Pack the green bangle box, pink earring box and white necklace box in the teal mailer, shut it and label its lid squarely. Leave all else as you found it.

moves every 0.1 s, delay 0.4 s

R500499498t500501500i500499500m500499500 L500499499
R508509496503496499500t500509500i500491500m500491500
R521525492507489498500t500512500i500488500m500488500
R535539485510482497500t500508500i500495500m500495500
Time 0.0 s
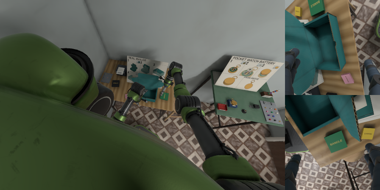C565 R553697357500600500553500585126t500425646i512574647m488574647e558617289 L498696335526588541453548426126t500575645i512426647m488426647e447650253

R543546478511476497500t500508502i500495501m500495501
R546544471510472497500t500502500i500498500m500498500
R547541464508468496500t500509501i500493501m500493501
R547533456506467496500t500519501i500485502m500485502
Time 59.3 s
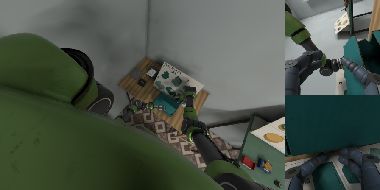C565 R584728342455587522428451549023t500479645i512519647m488519647e570638263 L547698311597480484524593529039t500529646i512472647m488472647e445649253

hold
hold
Ri500501500 L501499503494499505500t500504501
L502499505487497510500
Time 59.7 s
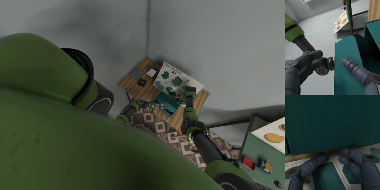C565 R584728342455587522428451549023t500479645i512520647m488519647e570639263 L551702315596479483526592530038t500527645i512472647m488472647e450652260

L502498506481496515500t500505501
L502498507479495518500t500506501
L502498508478495519500
L502499509478495520500t500507501
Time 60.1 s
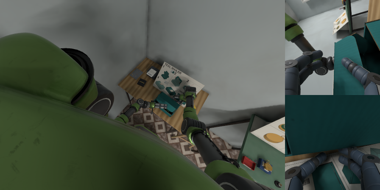C565 R584728342455587522428451549023t500479645i512520647m488519647e570639263 L551702316597481484523593528038t500527645i512472647m488472647e450652260

Ri500500499 L502500509478494520500
L503500508479494521500
L504501507480493521500
L504502506481493522500
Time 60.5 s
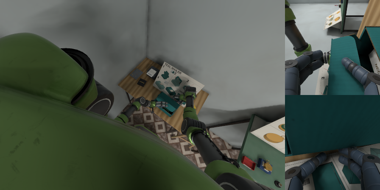C565 R584728342455587522428451549023t500479645i512520647m488519647e570639263 L552702318600497491504600505038t500528645i512472647m488472647e448651259

L504503505482492523500
Ri500500501 L505503504483492524500t500502500
L506503504483492524500t500501500
L506503504483493524500t500497499i500502499m500502499
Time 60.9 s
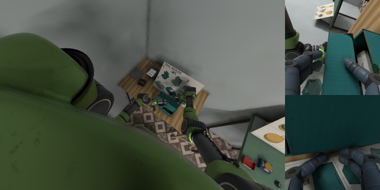C565 R584729342455587522428451549023t500479645i512520646m488519647e570639263 L553703321598518496481596480042t500531646i512472647m488472647e449652261

L505503505483493524500t500492498i500505499m500506499
L505504505483493524500t500487497i500510498m500509498
L505505504484492523500t500485496i500512497m500511497
L505507503488491523500t500490498i500508498m500509498
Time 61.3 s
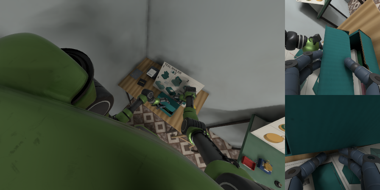C565 R584728342455587522428451549023t500479645i512520647m488519647e570639263 L554705322589546498458580457044t500533646i512471647m488472647e454653268

L503510500496489522500t500495499i500504500m500507499
L501514497505487520500t500498500i500499501m500504500
L498518494508488517500t500500501i500497502m500502501
L497519493508491514500t500500501i500496502m500501501
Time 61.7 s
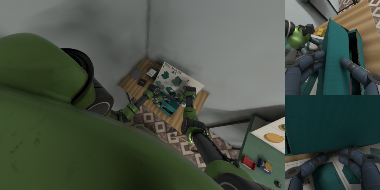C565 R584728342455587522428451549023t500479645i512520647m488519647e570639263 L555706324576564495446560441029t500524643i512479645m488476645e460653275

L497514495i500498501
Lt500499500i500498500m500502500
L499504499500499502500
Lt500498499m500503500
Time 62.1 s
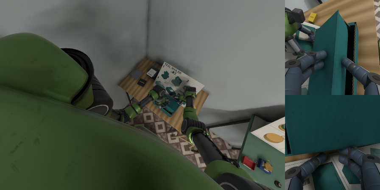C565 R584728342455587522428451549023t500479645i512520647m488519647e570639263 L555711323561579506442550436032t500527645i512479646m488475646e464653278

hold
Ri500499500 Li500499500m500503500
hold
Lt500497500
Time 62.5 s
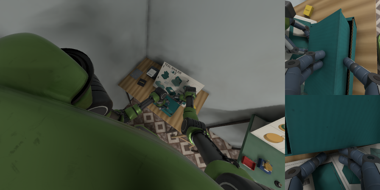C565 R584728342455587522428451549023t500479645i512520647m488519647e570639263 L554713322556582510441548435038t500530646i512477646m488473646e464653277

L499502500t500498500m500501500
L498502498499499501500t500499500m500501500
L497503497t500501500i500499500m500498500
L496503496498499501500t500503500i500497500m500497500
R503499501500501500500 L495504495498500501500t500504500i500496500m500497500
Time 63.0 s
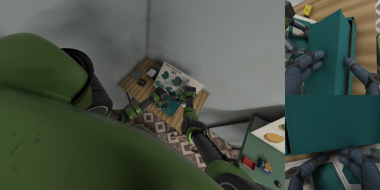C565 R584728342455587522428451549023t500479645i512519647m488519647e570639263 L554714322556582510441548435039t500531645i512476646m488473647e464653277

R508498506500502500500i500500499 L494506494498500502500t500508500i500489500m500493500
R513491509500503500500 L493510493498500503500t500504500i500490500m500493500
R515482509500503500500 L493515493497500503500m500495500
R515475505i500500501 L493518494497500503500i500496500
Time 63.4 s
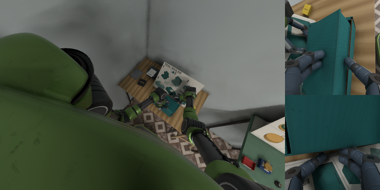C565 R584728342455587522428451549023t500479645i512519647m488519647e570639263 L554714321555583510441547435043t500532646i512475646m488470647e463653277

R513472501i500500501 L494518495
R510476498 L496517496m500502500
R505484498 L497515497m500503500
L497512498m500504500
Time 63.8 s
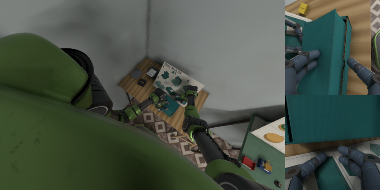C565 R587726345456587523430450551023t500479645i512519646m488519647e572636266 L552716319554584508440545434058t500538646i512465646m488460646e463653277

Lm500506500
L499504499m500507500
Lm500508500
Lm500509500
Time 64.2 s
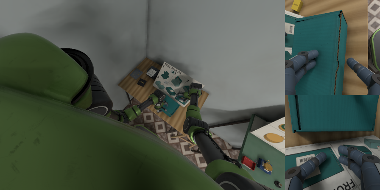C565 R591719345456587523430451552023t500479645i512519647m488519647e572638264 L551722318553585507439543433060t500538646i512464646m488458646e463653277

Lm500510500
hold
L498498498t500496500i500504500m500507500
L497487496t500488500i500512501m500513500
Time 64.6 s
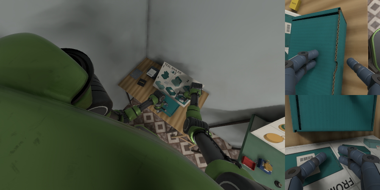C565 R591718345456587523430451552023t500479645i512519647m488519647e572638263 L551724318553585507439543433060t500538646i512463646m488458647e463653276

L495473495t500488500
L493456493t500488500i500512500m500512500
L490447495502499499500t500494500i500506500m500513500
L485450510507496494500t500494500i500506500m500506500
L479461528513494491500t500495500i500505500m500506500
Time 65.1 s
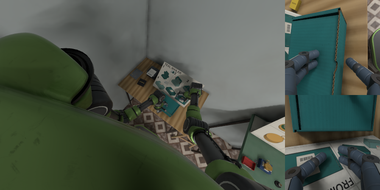C565 R591718345456587523430451552023t500479645i512519647m488519647e572638263 L550723318552585507439543433051t500534646i512467647m488465647e463653276

L476478546516492490500t500496499i500504499m500502499
L476493556516492492500t500490496i500508497m500508497
L476504561514492494500t500499500i500501500m500502500
L476509563514492495500
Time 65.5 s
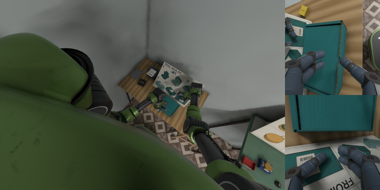C565 R591718345456587523430451552023t500479645i512519647m488519647e572638263 L547706318555583511442547433026t500522646i512479647m488479647e456653271

L476509563514492495500t500504502
L476507563514492495500
L476506563514492495500
L475506563515492496500
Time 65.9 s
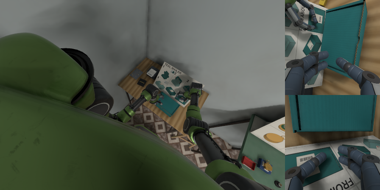C565 R591718345456587523430451552023t500479645i512519647m488519647e573638264 L539703337560574529453563438015t500516644i512484646m488484646e455653269

L474507563515492497500
L474508563514492497500
L474507563514493496500
L474506562514493496500
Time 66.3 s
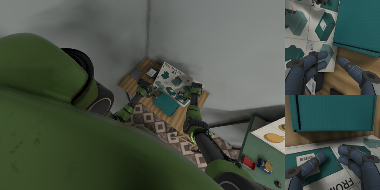C565 R591718345456587523430451552023t500479645i512519647m488519647e572638263 L532705358561565545462574445019t500519646i512482647m488482647e458653271

L473505562515493496500
L474504561514493496500
L475504556513493497500
L479503548511494498500
